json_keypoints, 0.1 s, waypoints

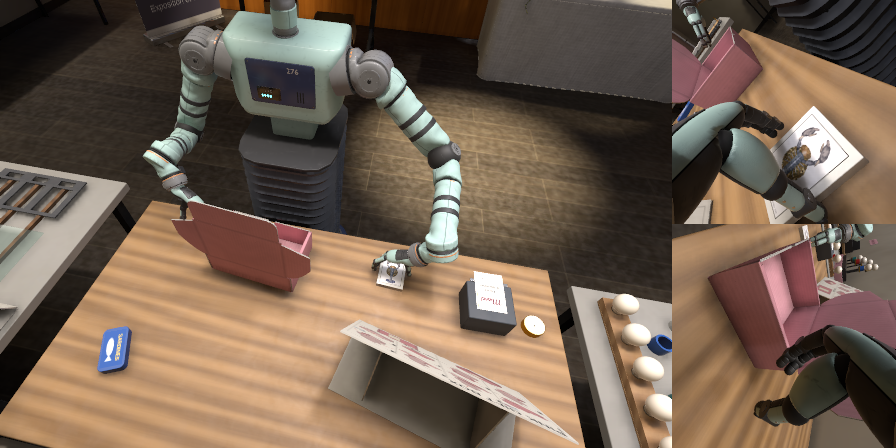R 397 -197 881, 49 -8 -87, 15 99 0, 42, tips 13 12 105, 17 66 106, 4 67 105. L 374 389 803, 0 -1 -100, 6 100 -1, 81, tips 12 10 103, 17 -89 104, 4 -90 105. Base. Camera 943 298 1689, -62 -9 -78, -19 98 4
{"right": {"points": [338.0, -187.0, 984.8, 392.5, -227.1, 881.0, 402.1, -166.0, 880.9], "thumb": [12.8, 11.9, 104.5], "index": [17.2, 66.1, 105.5], "middle": [3.8, 66.6, 105.1]}, "left": {"points": [374.7, 389.8, 923.4, 377.1, 439.3, 803.1, 371.5, 338.8, 803.7], "thumb": [12.4, 10.3, 103.3], "index": [17.4, -89.2, 104.2], "middle": [3.5, -89.5, 105.4]}, "base": [0.0, 0.0, 0.000]}

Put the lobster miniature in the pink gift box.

{"right": {"points": [338.5, -187.3, 984.7, 392.7, -227.4, 880.6, 402.3, -166.4, 880.6], "thumb": [12.9, 12.0, 104.5], "middle": [3.9, 66.8, 105.1]}, "left": {"points": [374.2, 389.2, 913.7, 377.0, 439.3, 793.7, 371.9, 338.8, 793.8], "thumb": [12.4, 10.3, 103.7], "index": [17.4, -89.2, 104.5], "middle": [3.6, -89.9, 105.3]}, "base": [0.3, 0.0, 0.000]}
